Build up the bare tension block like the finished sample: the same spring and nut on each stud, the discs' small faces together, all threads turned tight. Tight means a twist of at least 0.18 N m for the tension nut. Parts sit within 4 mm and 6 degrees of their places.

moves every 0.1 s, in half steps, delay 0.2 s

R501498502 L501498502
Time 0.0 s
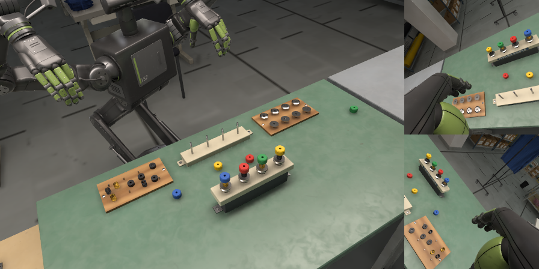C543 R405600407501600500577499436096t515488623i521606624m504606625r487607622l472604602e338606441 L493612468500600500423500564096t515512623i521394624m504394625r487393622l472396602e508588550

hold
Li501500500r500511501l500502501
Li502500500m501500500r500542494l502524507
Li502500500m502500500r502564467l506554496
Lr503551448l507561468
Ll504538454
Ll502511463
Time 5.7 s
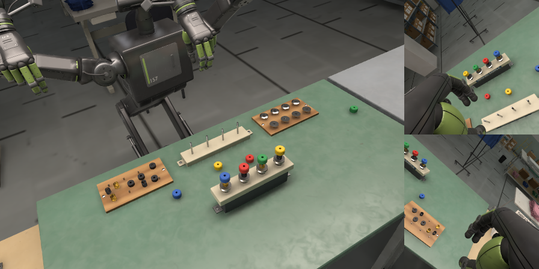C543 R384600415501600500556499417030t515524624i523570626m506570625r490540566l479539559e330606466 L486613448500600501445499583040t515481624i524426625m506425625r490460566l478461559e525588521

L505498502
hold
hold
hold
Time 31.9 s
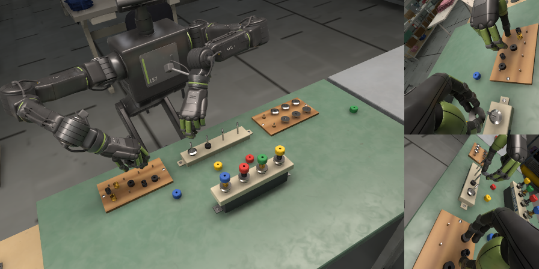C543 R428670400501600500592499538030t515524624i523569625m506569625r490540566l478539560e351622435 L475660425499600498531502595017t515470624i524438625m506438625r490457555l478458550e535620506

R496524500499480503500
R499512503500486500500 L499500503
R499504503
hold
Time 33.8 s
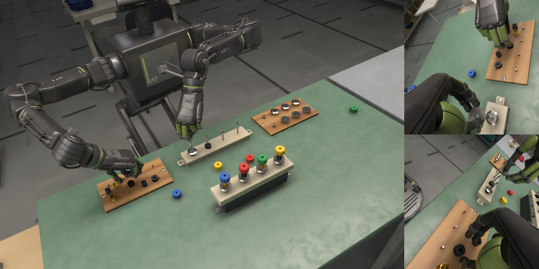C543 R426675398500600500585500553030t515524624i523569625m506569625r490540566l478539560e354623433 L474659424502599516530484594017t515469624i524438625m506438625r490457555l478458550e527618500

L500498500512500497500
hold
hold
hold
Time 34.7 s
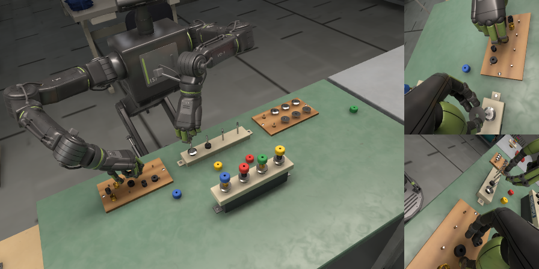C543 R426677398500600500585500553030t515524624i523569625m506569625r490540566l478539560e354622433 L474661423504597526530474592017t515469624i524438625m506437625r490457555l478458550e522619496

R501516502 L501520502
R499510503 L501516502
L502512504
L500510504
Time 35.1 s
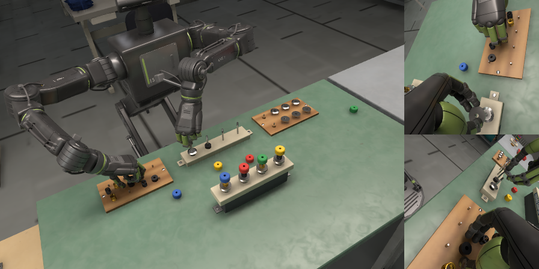C543 R426682398500600500585500553030t515524624i523569625m506569625r490540566l478539560e354623433 L474665423504597526530474592017t515469624i524438625m506437625r490457555l478458550e523621496

R501498502t500504500i500496500m500496500 L500508504
L501504502
R501498502498502501500t500504500m500496500 L501502502
R502498504t500504500i500496500m500496500 Le495492498
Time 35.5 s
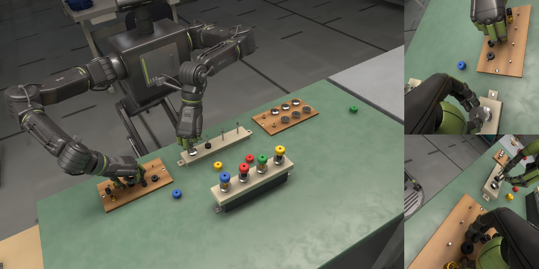C543 R426683398500600500585500553027t515525624i523567625m506567625r490540566l478539560e354624433 L474668423504597526530474592017t515469624i524438625m506437625r490457555l478458550e523623496

Rm500496500
Rt500504500i500496500m500496500
Rt500504500i500496500m500496500
Rt500499500i500498500m500495500
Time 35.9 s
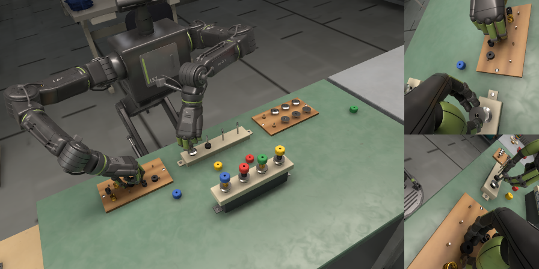C543 R426683398500600500585500552018t515529624i523563625m506562625r490540566l478539560e354623433 L474668423504597526530474592017t515469624i524438625m506437625r490457555l478458550e523621496

Rt500503499m500499499 L501504502
Rt501510497i499497499m500497498r500501498l501501498 L501508502
Rt502518495i499494498m500495497r500500497 L502514504
Rt501513496i499495498m500495498l501501497 L502520504
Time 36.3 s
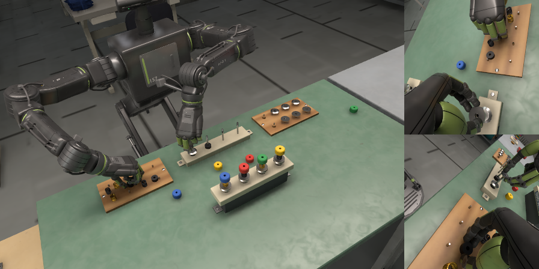C543 R426683398500600500585500552017t515529624i524561625m506560625r490540566l478539560e354623433 L474669423504597526530474592017t515469624i524438625m506437625r490457555l478458550e523622496

Rt501512497i499494498r500500497 L500524504
Rr500500497l501500498 L499522503
Rm499494498r500500497l500500498 L501518502
Rr500500497l500500498 L501514502
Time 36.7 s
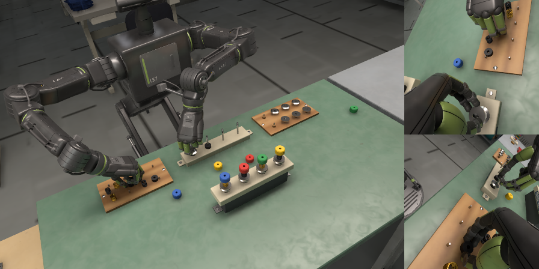C543 R426683398500600500585500552014t515532624i524562625m507560625r490540562l479540556e354623433 L474674423504597526530474592017t515469624i524438625m506437625r490457555l478458550e524625496

L501508502
Rr500501497l500501498 Lt503486495i499505498m500505498
Rt501513496i499493498l500501498 L500500504t501495499i500502500m500502500
R501496502r500501498l500501498 L500498504500502500500t500501500i500499500m500499500
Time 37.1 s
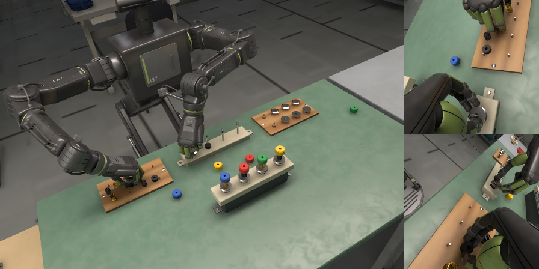C543 R426683398500600500585500552014t515532624i523562625m506560625r490540559l479540554e354623433 L474677423504597526530474592017t515469624i524438625m506437625r490457555l478458550e524626496

R501494502r500501498l500501498 Lt499503500i500497500m500497500
R501486502m500494497 L501494502500500500500t499506500i500495500m500495500
R502466504t501514496r500501499 L501488502500498500500t500511501i500489500m500488500r500501504l500502504
R503446503i499492498r500502499 L500478504m500491500l501503504
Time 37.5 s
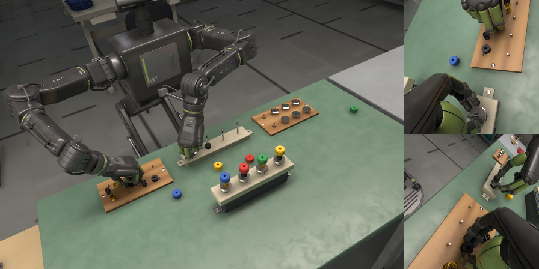C543 R426682398500600500585500552014t515532624i524562625m506560625r490541557l478541551e354623433 L474677423505597526531474592021t515471624i524435626m506435626r490457555l478458550e524626496

R510422507 L500458504t500506500r500502507l500501504
R524412516500502500500 L504438505i499499500r500501504l500500502
R552434529500506500500 L516424512m501500500r500500502l500500502
R578464544500512500500 L535422524r500500502e515462524
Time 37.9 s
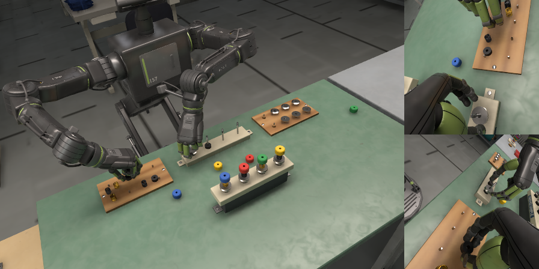C543 R428667399500600500585500552014t515532624i524561625m506560625r490543556l478542551e355618434 L474669423504597526530474592040t515481624i524425626m506425626r490460562l478460555e524622496

R592484551500520500500 L561450539498500501500r500501503l500500502e544474542
R596490554500526500500t502516495i498492497m500493497 L581486554496500502500e571496556
R596492554500530500500i498491497 L590506561494500501500r500500502l501500502
R593492553500530500500 L590510561492500501500l501501502
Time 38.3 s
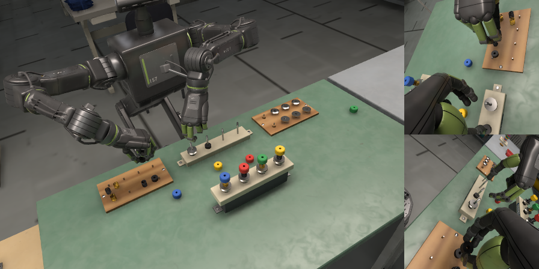C543 R444663408500600500591500542014t515532624i524561625m506560625r490543556l478542551e362611433 L483658429504597525530475592040t515481624i523426626m507426626r490460564l478460557e533618505

R591492552499530498500 L587508560492500501500l501500501
R591492552499530498500e555464502 L586508561492500501500l500500501e562520582
R592492551499530498500e564470501 L588508562494500501500l500500501e556520587
R592492551500530500500e570474500 L587508560494500501500e549524588
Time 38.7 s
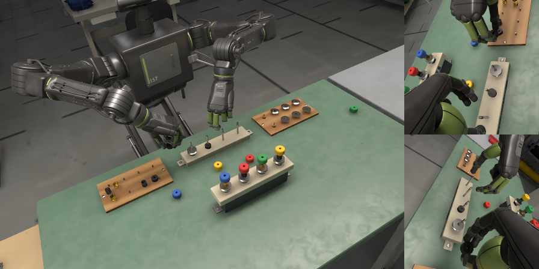C543 R464661419499600500598501521014t515532624i523561625m506560625r490543556l478542551e373602434 L502661442503598519530481594040t515481624i523426626m507426626r490460566l479461559e549622523

R587492549500528500500e570480500 L583508555492500501500e541524583
R580494548500526500500e564510487 L577508551495500502500e532524578
R566496541499522498500e551552467 L564506546495500502500e523522567
R550496530499518498500e541590454 L551504537e516516552
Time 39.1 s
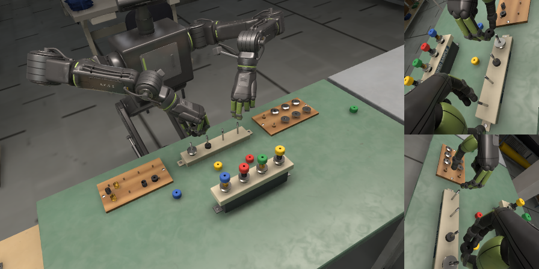C543 R484660430499600500600501500014t515532624i523561625m506560625r490543556l478542551e388600433 L521663454502599513530487595040t515481624i523426626m507426626r490460566l479461560e558627541

R529496516501514497500e530590459 L541504530497500499500
R511496504501510497500e515554478 L541504528497500499500
Re501518493 L529500522
L514498511498500501500
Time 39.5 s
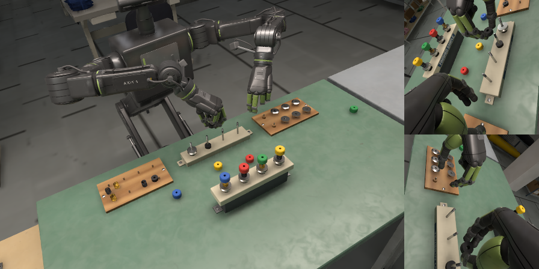C543 R493660435500600500599500488014t515532624i523561625m506560625r490543556l478542551e394615426 L533665462501600510530490595040t515481624i523426626m507426626r490460566l479461560e560630552

L502498504
hold
hold
hold
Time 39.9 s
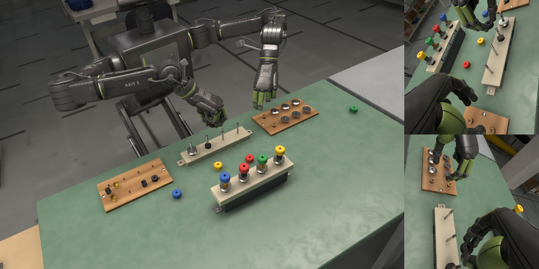C543 R493659435500600500599500487014t515532624i523561625m506560625r490543556l478542551e394615426 L536665464501600508530492595040t515481624i523426626m507426626r490460566l479461560e561631554

hold
R496498500 L496496500
L495498498
hold
hold
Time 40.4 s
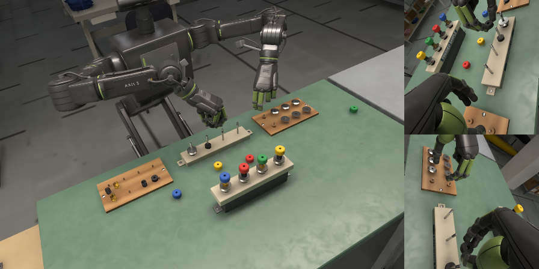C543 R493659435500600500599500487014t515532624i523561625m506560625r490543556l478542551e394615426 L535665463501600508530492595040t515481624i523426626m507426626r490460566l479461560e561631553

hold
R499498503
R500498504
hold
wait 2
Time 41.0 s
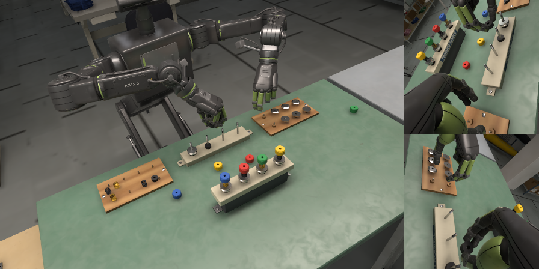C543 R493659435500600500599500487014t515532624i523561625m506560625r490543556l478542551e394615426 L535665463501600509530492595040t515481624i523426626m507426626r490460566l479461560e561631553

hold
R499498503
hold
hold
hold
R498498501
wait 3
R499498503499502498500
hold
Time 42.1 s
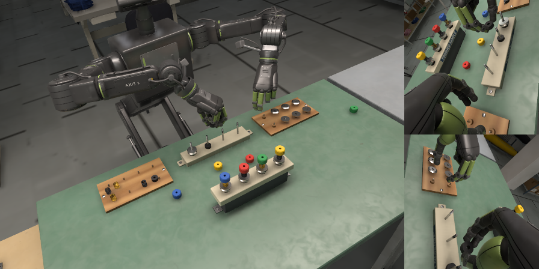C543 R494659436500600500599500487014t515532624i523561625m506560625r490543556l478542551e394615426 L535665463501600508530492595040t515481624i523426626m507426626r490460566l479461560e561631553

hold
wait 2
R498498501502500499500
hold
hold
